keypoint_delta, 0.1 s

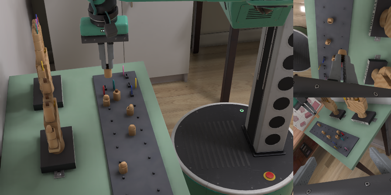R -66 526 1306, -24 55 -80, -80 36 49, 110. L -102 593 893, 0 100 0, -100 0 -8, 6. Base. Camera 787, 0 62 79, 100 0 0

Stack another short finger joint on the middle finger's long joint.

R500500500 L470472465506500498494501499 B500500500
